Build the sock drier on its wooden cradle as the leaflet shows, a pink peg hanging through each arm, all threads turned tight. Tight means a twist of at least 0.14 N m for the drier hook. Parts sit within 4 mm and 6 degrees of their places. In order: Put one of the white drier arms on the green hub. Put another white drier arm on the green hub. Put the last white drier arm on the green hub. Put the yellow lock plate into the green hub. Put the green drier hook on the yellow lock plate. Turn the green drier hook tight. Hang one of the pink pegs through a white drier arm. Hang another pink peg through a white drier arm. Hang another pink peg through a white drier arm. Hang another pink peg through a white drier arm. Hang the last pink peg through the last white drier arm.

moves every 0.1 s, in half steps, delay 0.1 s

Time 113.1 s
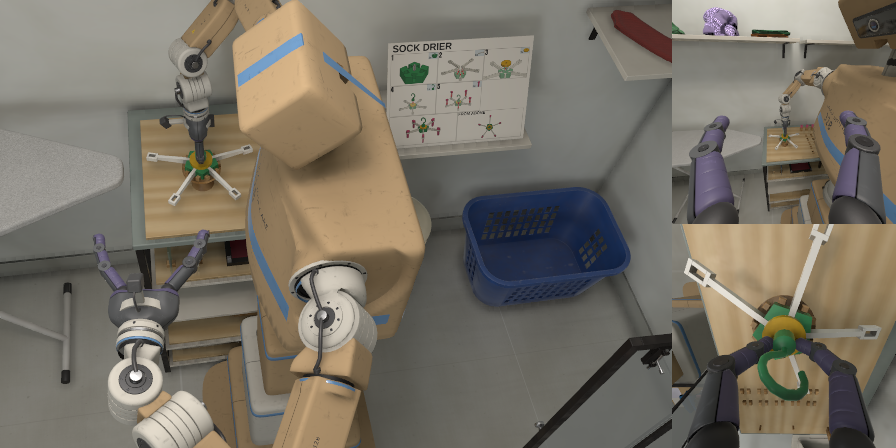C555 R449858547500600500483500599022t500481646i500520646e477749573 L457723393492507599600494508126t500575646i500426647e509746297

R503498501500566500500
R501496502500598500500t500515494
R501496502501610502500
R503498501501612502500
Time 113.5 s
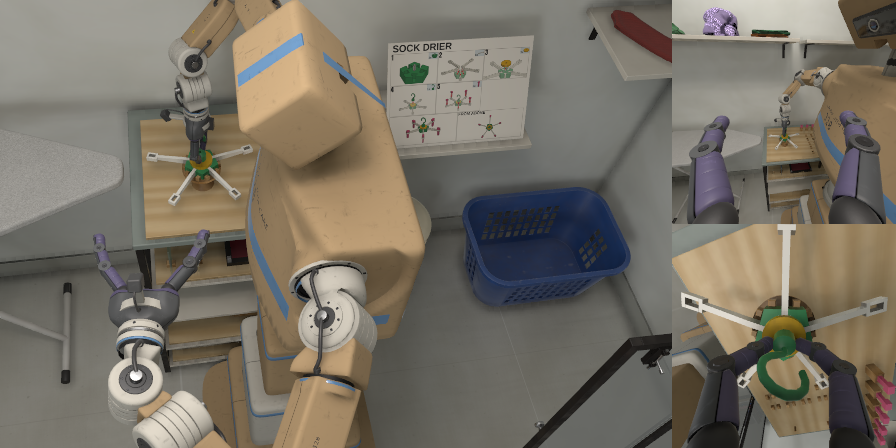C555 R449858547500600500533500594022t500481646i500519646e477749573 L457723393492507599600494508126t500575646i500426647e509746297

R503498501500610500500e495498498
R503496501500610500500
R503496501502610499500
R504498500500610500500
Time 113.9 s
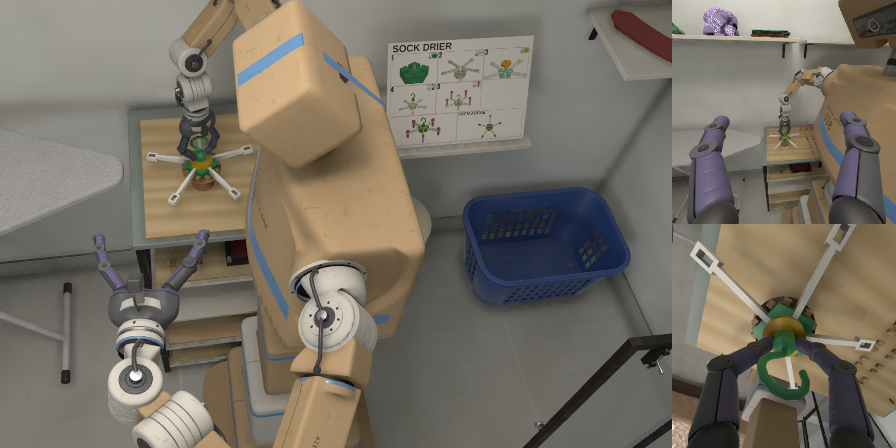C555 R449858547500600500586500550022t500481646i500519646e477748573 L457723393492507599600494508126t500575646i500426647e509746297

R504498500500610500500
R504498500500610500500
R503498501500612500500
R504498500500610500500
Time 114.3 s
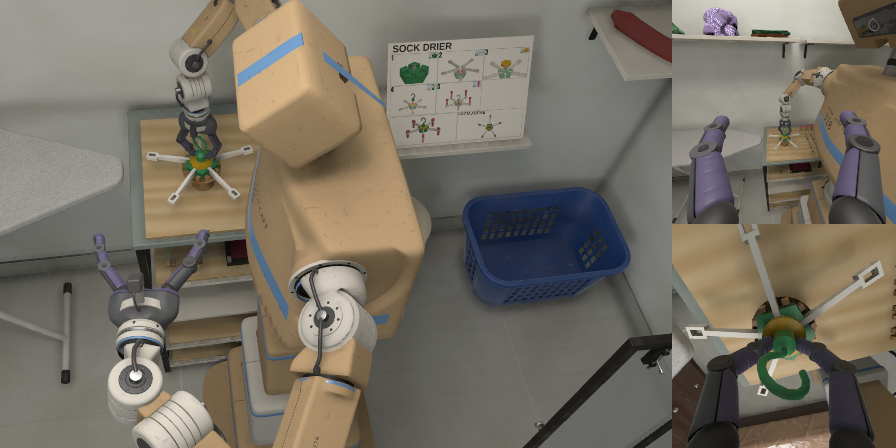C555 R449858547500600500596500473022t500481646i500519646e477749573 L457723393492507599600494508126t500575646i500426647e509746297

R504498500500610500500
R504498500500610500500
R504498500500610500500
R504498498500610500500
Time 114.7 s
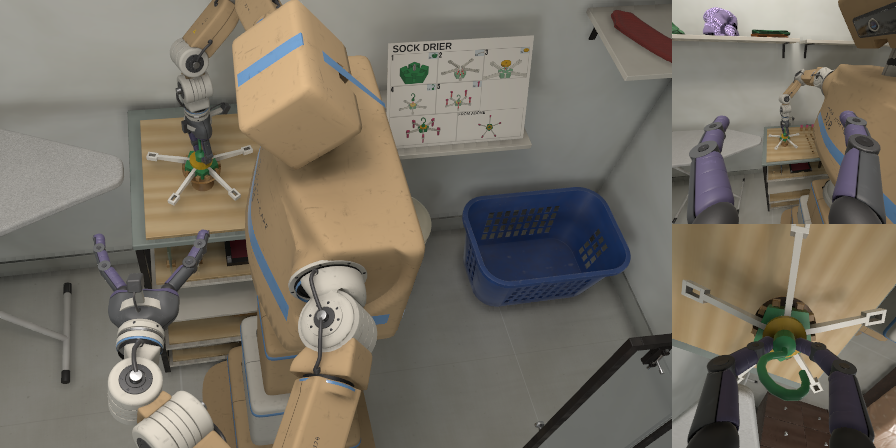C555 R449858547500600500547500412022t500481646i500519646e477749574 L457723393492507599600494508126t500575646i500426647e509746297

R504498498500612500500
R504498498500610500500
R502496499500610500500
R502498499500610500500
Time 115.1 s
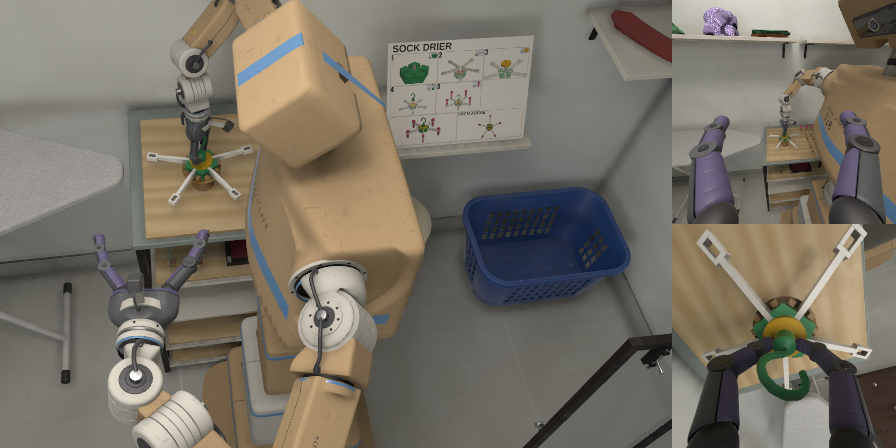C555 R449858547500600501461500408022t500481646i500519646e477749573 L457723393492507599600494508126t500575646i500426647e509746297

R502498499498612501500
R502498499498612501500
R502496499500612500500
R502496499500612500500
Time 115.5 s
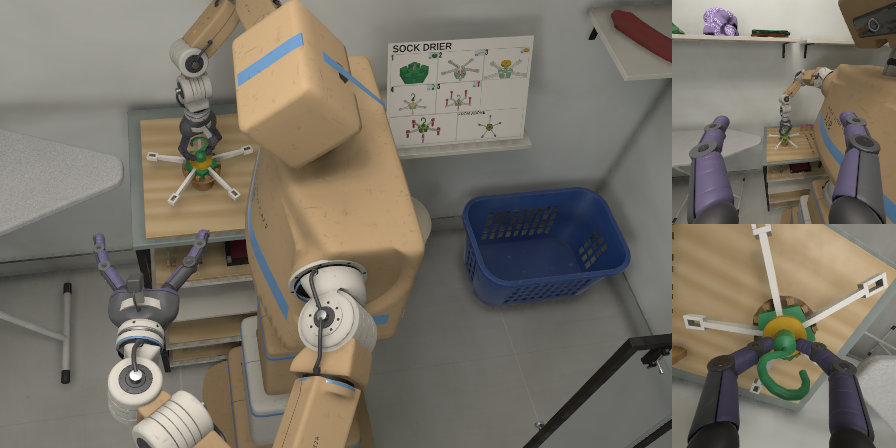C555 R449859547500600500411500455022t500481645i500519646e478749574 L457723393492507599600494508126t500575646i500426647e509746297

R502498499500610500500
R502498499500612500500
R502496499500610500500e496496500
R502496499500586500500
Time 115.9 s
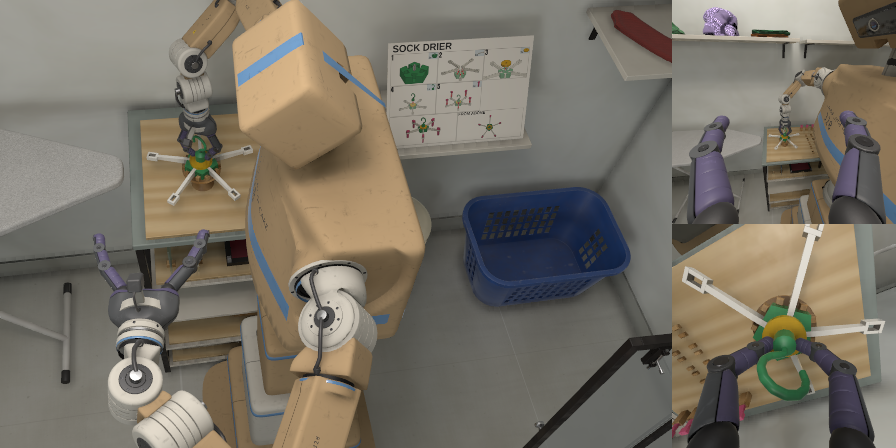C555 R449859547500600500406500534022t500481645i500519646e478750573 L457723393492507599600494508126t500575646i500426647e509746297

R502498499500544500500
hold
hold
hold
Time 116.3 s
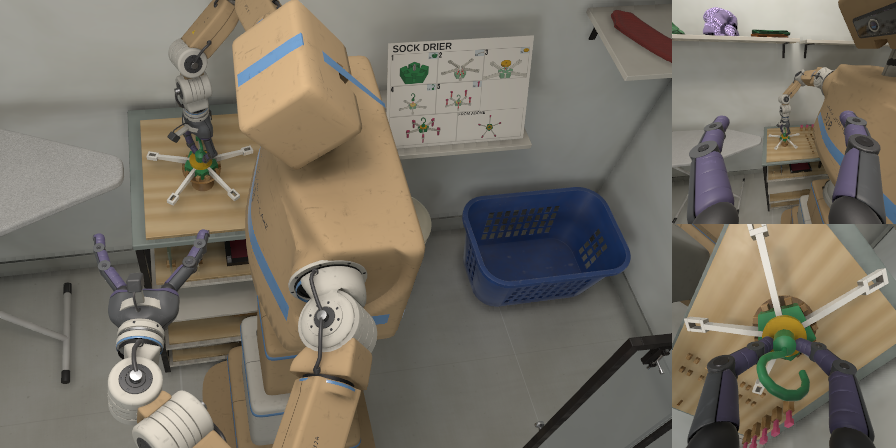C555 R449859547500600500426500567022t500481646i500519646e477749573 L457723393492507599600494508126t500575646i500426647e509746297

hold
R503496501
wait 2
R503498501501498502500t500511496i500484494
R505496502501492502500t500504499i500494499
R505496502500464500500t500499500i500501500
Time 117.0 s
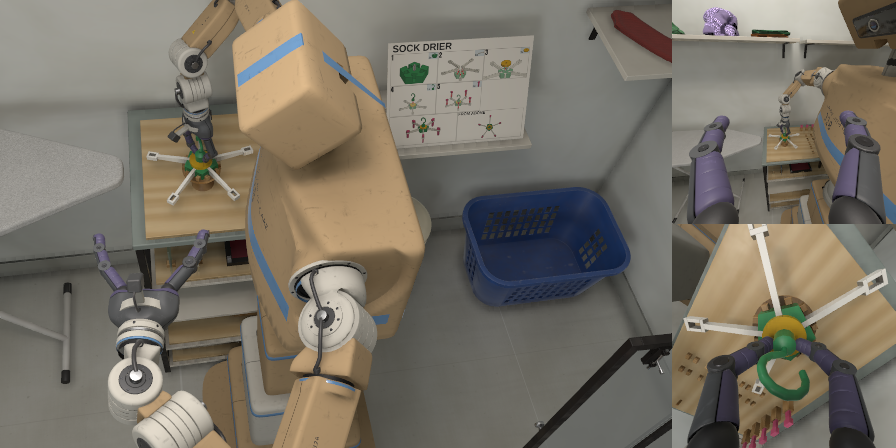C555 R449859547500600500425500566022t500481646i500519646e477749573 L457723393492507599600494508126t500575646i500426647e509746297

R503498501500434500500t500497500i500503500
R503498501500410500500t500495500i500504500
R502498499500394500500t500493500i500506500
R502496499500388500500t500495500i500504500
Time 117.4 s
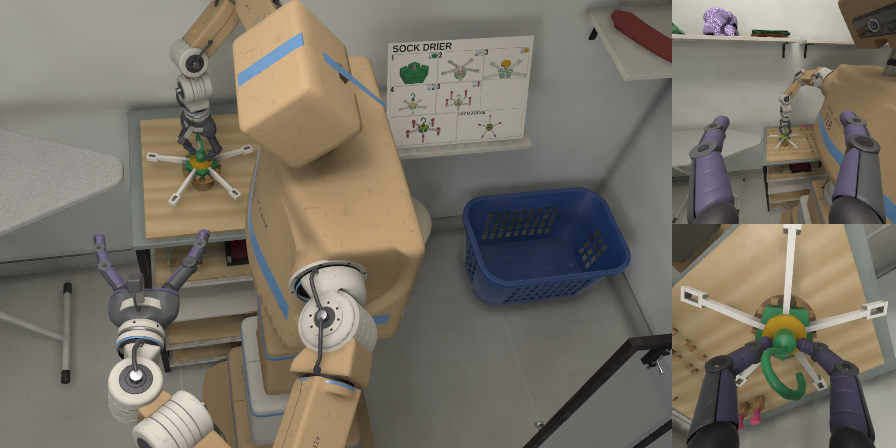C555 R449858547500600500402500521031t500476646i500523646e477749574 L457723393492507599600494508126t500575646i500426647e509746297

R502496499500388500500
R502498499500390500500
R504498500500390500500
R504498500500390500500
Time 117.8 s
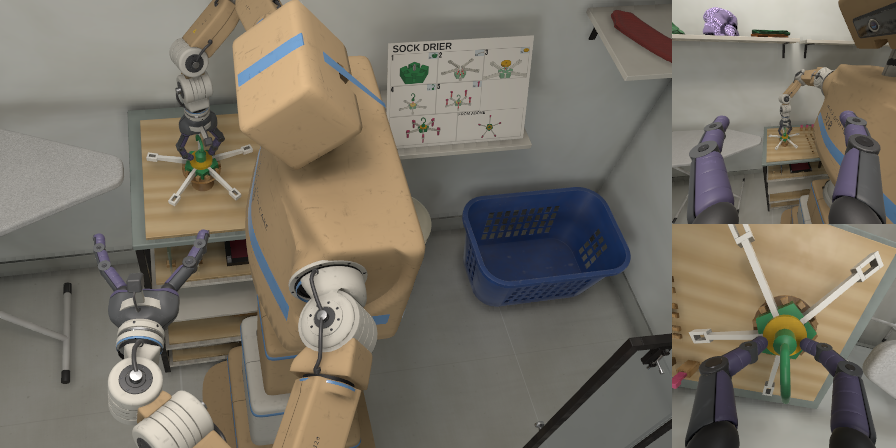C555 R449858547500600500417500444037t500473646i500527646e477749574 L457723393492507599600494508126t500575646i500426647e509746297

R502498499500388500500
R502498499500388500500
R502496499500386500500
R502496499500390500500
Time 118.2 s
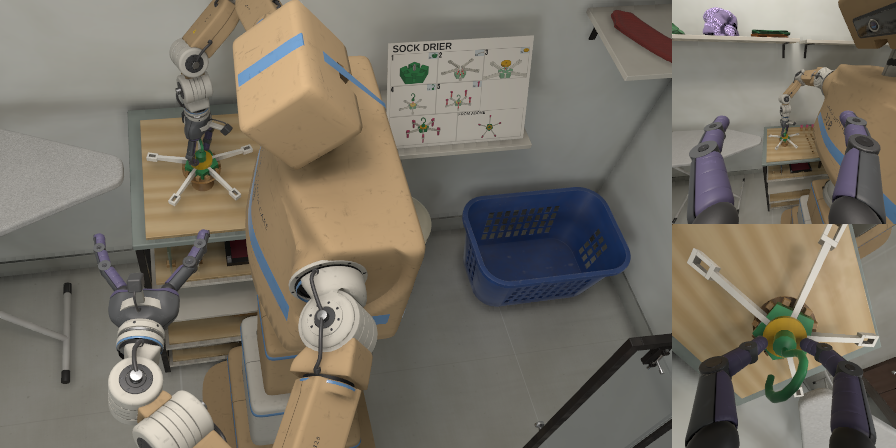C555 R449859547500600500474500404037t500473646i500527646e477749574 L457723393492507599600494508126t500575646i500426647e509746297

R502498499500390500500
R503498501500388500500
R503498501501386502500
R502496499501388502500
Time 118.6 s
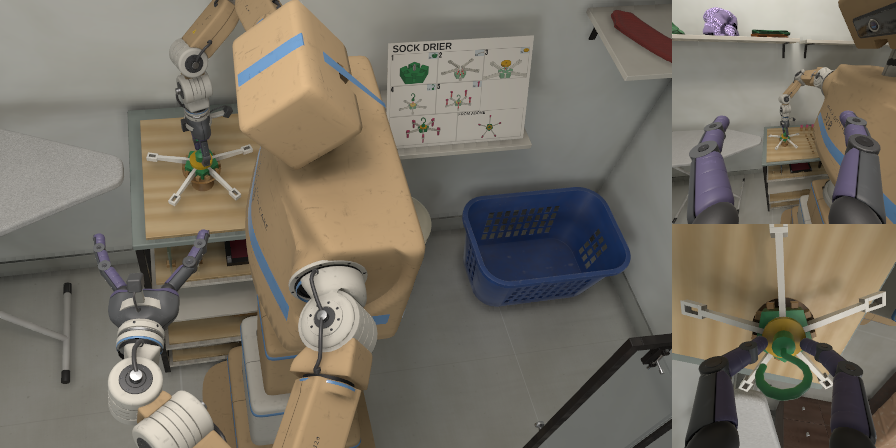C555 R449858547501600500550500414037t500473646i500527646e477749573 L457723393492507599600494508126t500575646i500426647e509746297

R502496499500388500500
R502498499500390500500
R502498499500388500500
R503498501500388500500
